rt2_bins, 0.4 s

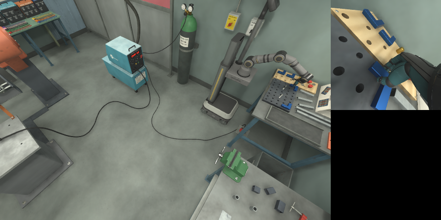R 565 103 217, 5 -3 -100, 1 100 -3, 19, tips 13 21 105, 16 52 105, 4 53 106. Base. Camera 150 -1578 1325, -36 43 -83, 78 62 -2

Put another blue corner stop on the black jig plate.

0 128 128 129 128 128 128 183 125 102 139 127 148 136 128 140 132 128 128 128
